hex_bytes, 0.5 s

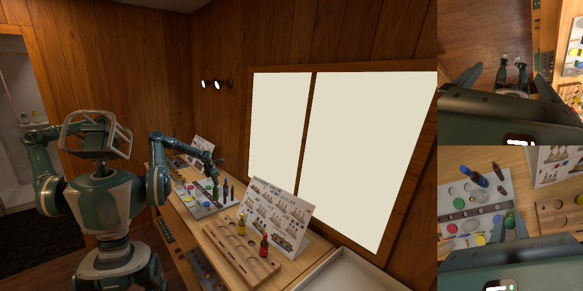R -18 659 1115, 28 94 19, 55 1 -83, 20. L -669 459 1101, 0 100 0, 99 0 16, 110. Base. Camera 893, 0 34 94, 100 0 0

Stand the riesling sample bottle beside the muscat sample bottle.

731DB48C28107FB7E4FFE800800800800800800000800800800
